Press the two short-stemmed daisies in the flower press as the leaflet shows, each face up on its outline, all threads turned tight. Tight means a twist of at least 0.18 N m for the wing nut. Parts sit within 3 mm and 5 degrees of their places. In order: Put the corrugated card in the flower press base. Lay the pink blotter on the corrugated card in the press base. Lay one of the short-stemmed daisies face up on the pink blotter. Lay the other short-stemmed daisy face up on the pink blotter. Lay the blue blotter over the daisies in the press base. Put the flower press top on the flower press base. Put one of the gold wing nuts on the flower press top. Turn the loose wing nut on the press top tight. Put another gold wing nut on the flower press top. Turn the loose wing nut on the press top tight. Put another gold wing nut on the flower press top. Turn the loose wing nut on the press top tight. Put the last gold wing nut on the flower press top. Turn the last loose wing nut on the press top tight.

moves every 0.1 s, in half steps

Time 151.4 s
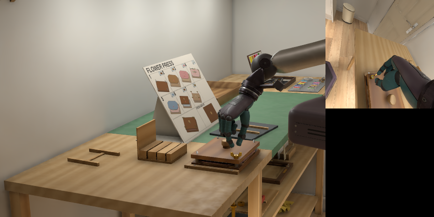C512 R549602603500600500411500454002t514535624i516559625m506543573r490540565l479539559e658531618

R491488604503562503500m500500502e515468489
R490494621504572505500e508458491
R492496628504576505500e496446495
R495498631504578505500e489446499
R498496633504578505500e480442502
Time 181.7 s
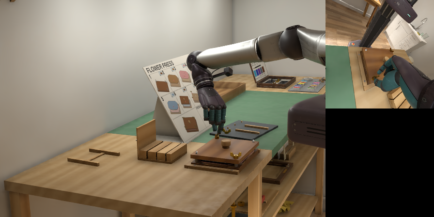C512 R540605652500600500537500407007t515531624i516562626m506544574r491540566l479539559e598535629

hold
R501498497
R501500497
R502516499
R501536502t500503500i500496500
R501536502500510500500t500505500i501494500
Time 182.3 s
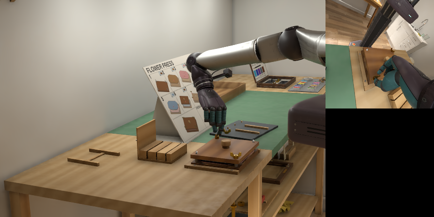C512 R540608652500600500538500407006t515531624i516561626m506544574r491540566l479539559e597536629

R501520502500526500500t500502500i501494500
R503504501502558499500i500498499
R502500499502592499500t501504499i501493498r499500499e576512509
R502500499500624500500t502509497i501489496m500500497r499500497l500500498
R502500499501644502500t503512496i502487495r500500497
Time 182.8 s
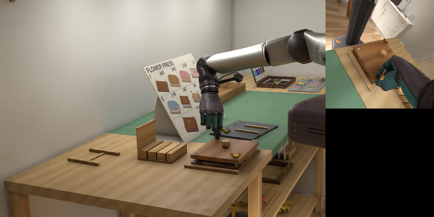C512 R540610653501600501495501400003t512533624i516558626m506544573r490540565l479539559e607539630

R502500499501654502500m500500497r500500497l501500497e667498491
R502498499501658502500m500500497r500500497
R502498499501656504500i501488496m500500497r500500497l501501498
R499498498501654504500m500500497r500500497l500500498e621434470
R499498498502640506500
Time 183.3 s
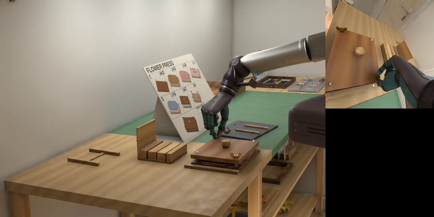C512 R540610652502600501410502457001t507534623i517556625m506544568r490540560l479540555e637533627

R499498498502622506500t509511498m500500497r500501497l500500498
R499498498501606504500
R499498498501586504500
R500496500501556504500m500500497r500501498l500501498
R502496499501530504500
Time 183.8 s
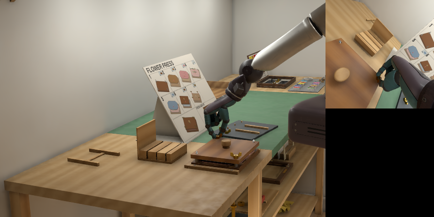C512 R539611652501600500404501527000t501535622i517553624m506544565r490541557l479540552e633506623

hold
Rm500501499r499502499l500501499
hold
R500496500502500499500
R500498500502478499500
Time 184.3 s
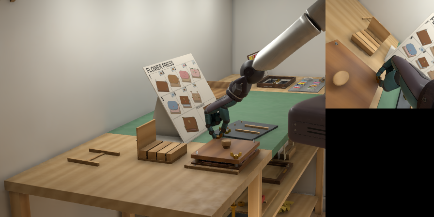C512 R540610652500600500405500531000t501535622i517553624m506545562r490543556l478542551e631503622

R503498501502452499500
R503496501500428500500
R505496503498414501500t507506500i501496499
R505498503498404501500t498501499i501499499
R505498503499412503500t495499499i500501500
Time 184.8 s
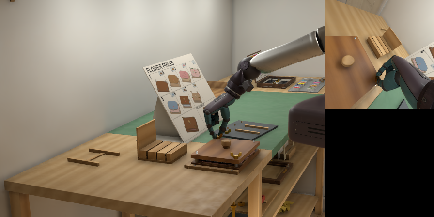C512 R540610652501600500401501484001t506534623i517556625m506545562r490543556l478542551e641528625

R504498501499440503500t495496499i499502499
R504494499
R501488497500490500500i500501499e496508501
R501476497
R499464498
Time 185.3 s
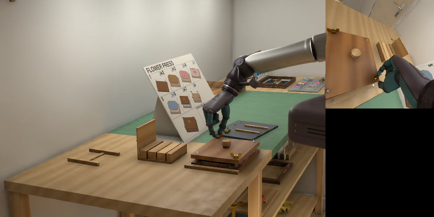C512 R540609653500600500409500459006t501530622i517558624m506545562r490543556l478542551e639535626

R498454501500504500500t514503502i499503501m500498512r500497510l501497509
R497456505500512500500t514507501i499499500m500498510r500497509l501498508
R497464516501528502500t511502501i499502501m500500509r500498508l501499507
R493478532503548501500m500500502r500500502l500500502
R491492545503566503500m500500502r500500502l500500501e514458491
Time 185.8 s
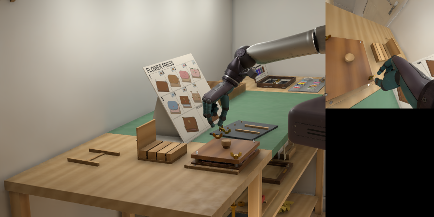C512 R540601655500600500404500471003t515534624i516560625m507543573r490540565l479539559e640528626

R492500553503576503500r500500501e506448492
R494504554504578505500e492436494
R497508556505580503500e473418494
R500510554505580503500e445394492
R504512553505580503500e407372485
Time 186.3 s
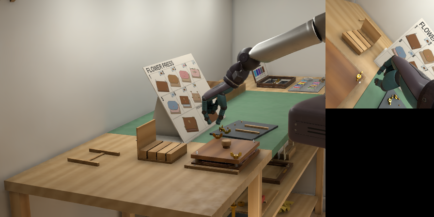C512 R539603667500600503403499526004t515533624i516561625m507543574r490540566l478539559e637514624

R507508550506576505500e368358475
R510506545506568505500
R513504540505560503500
R514502538503556503500
R516498539505558503500
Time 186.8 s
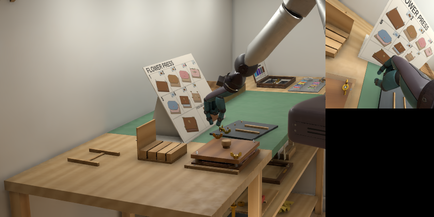C512 R540606676499600505426496568004t515533624i516561625m507543574r490540566l478539559e607489617

R517496541505560503500
R520496544507566502500
R525500545506572500500
R528504543506578500500
R530506541506580500500
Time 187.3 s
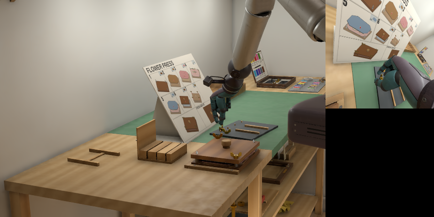C512 R545607685500600507466494594004t515533624i516561625m507543574r490540566l478539559e571488603

R530506537506580500500
R531508532506580500500
R531510526504578501500
R529514520504576501500
R526516515504564501500
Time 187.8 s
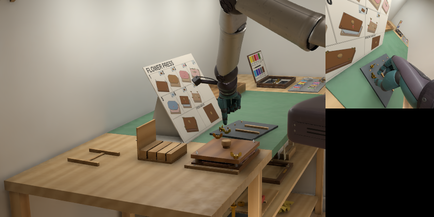C512 R551608692503600509521491597004t515533624i516561625m507543574r490540566l478539559e550501593

R522516510504552501500
R516512505503536501500
R511508503500522500500
hold
hold
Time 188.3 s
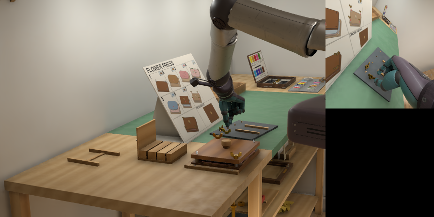C512 R554611693505599509546490588004t515533624i516561625m507543574r490540566l479539559e545510592

R504498499500502500500
hold
hold
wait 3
R503500501
hold
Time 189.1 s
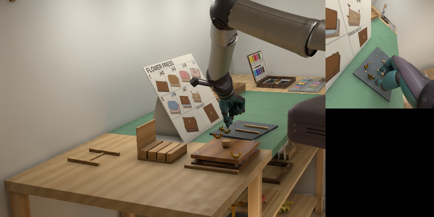C512 R555611694505599509546490588004t515533624i516561625m507543574r490540566l478539559e545510592

hold
hold
R504512499500504500500
R504526501500506500500
R504534501500506500500
R504532499
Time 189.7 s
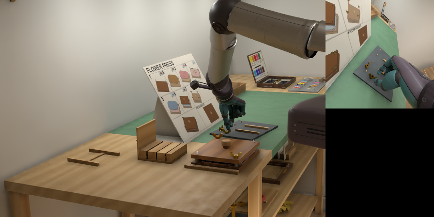C512 R555614694505599509548490587004t515533624i516561625m507543574r490540566l478539559e544513592

R502520499
hold
hold
R502500499t500504500i500496500
hold
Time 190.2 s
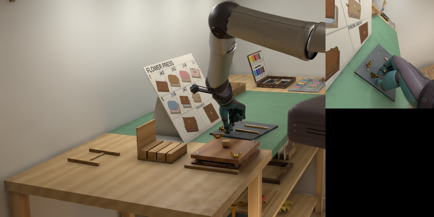C512 R555617694505599509549490587003t515534624i516560625m507543574r490540566l478539559e544515593

Ri500496500
Rt500503500i501495500
Rt500503500
Rt500503500i501495500
Rt500504500i500496500
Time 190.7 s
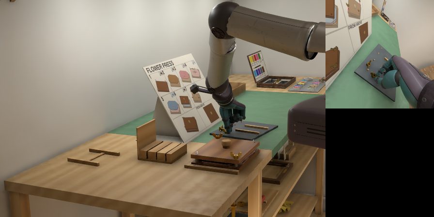C512 R555617694505599509549490587000t515538624i517554626m507543574r490540566l479539559e544516593

Rt500502499i500497498m500500499
Rt501506498i501493497m500500497r500501498l500500498
Rt501507497i502492496r500500497l501500497
Rt501508497m500500497r500500497
Rm500500497r500500497l501501497
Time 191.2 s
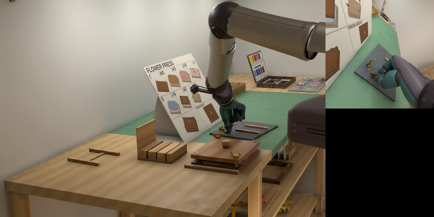C512 R555617694505599509549490587000t515539624i517553625m507543571r490540563l479539557e544516593

Rm500500497r500500497
R502496499t501507498m500500497r500500497l500500498
R502490499m500500497r500500497l500500498
R498474494500494500500
R491452484500484500500m500500497r500501497l500501498
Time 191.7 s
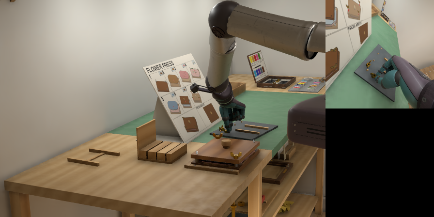C512 R555616694505599509549490587000t515539624i517553625m507543567r490540559l479540553e544514593

R479440467500468500500
R467444448500448500500
R457458432500434500500m500501498r500501499l500501499
R451466423500426500500
R449470420500424500500
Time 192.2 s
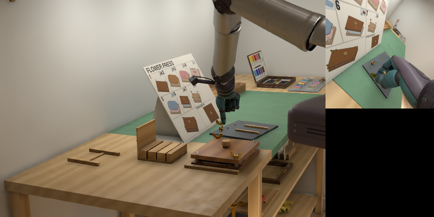C512 R548606684502599510515489598000t515539624i517553625m507544563r490542557l478542551e546497586

R448470416500422500500m500501499r500501499
R451472411498422501500
R451476406499422503500
R455480403499422503500e564436511
R455486399499422503500e561448512
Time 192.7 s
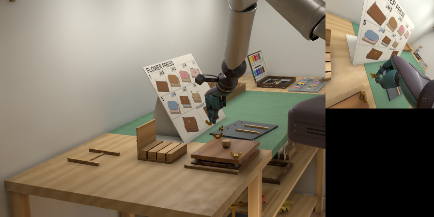C512 R537601666497599510461489592000t515539624i517553625m507545563r490542556l478542551e558481585

R457490396498422501500
R460492393498422501500
R464490392498422501500
R467490391498422501500
R471490388498422501500
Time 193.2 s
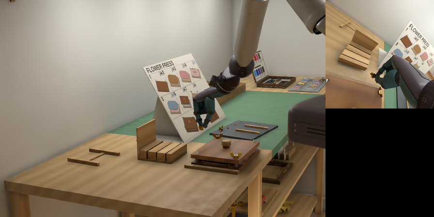C512 R528599644492599507418490557000t515539624i517553625m507545563r490542556l478542551e568473587

R475492386498422501500e521486500
R480494389498426501500
R483496392498428501500
R489504411498440501500
R494514441498460501500
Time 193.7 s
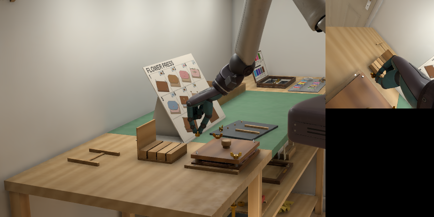C512 R523598621490599502401489508000t515539624i517553625m507545563r490542556l478542551e571470585

R499522471498480501500
R501522489t502507498i500493498r499501500
R501518497
R502512499
hold
